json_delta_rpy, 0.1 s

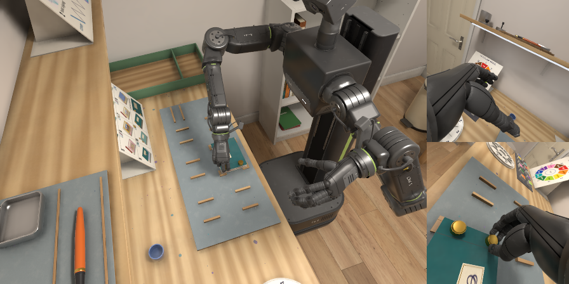R 466 121 43, 0 -1 -100, 30 95 -1, 12, tips 10 26 104, 21 51 105, 5 50 105, -8 36 47, -18 35 43. L 397 454 410, 72 -56 -41, -64 -76 -8, 81, tips 13 10 103, 18 -89 104, 3 -90 105, -11 -90 102, -24 -88 86. Base. Camera 637 735 946, -14 -63 -76, -95 30 -7

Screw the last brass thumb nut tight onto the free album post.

{"right": {"grip": 0.17, "thumb": {"thumb_x": 0.1, "thumb_y": -1.0, "thumb_z": 0.2}, "index": {"index_x": 0.6, "index_y": 1.1, "index_z": 0.0}, "middle": {"middle_x": 0.4, "middle_y": 1.1, "middle_z": 0.1}}}
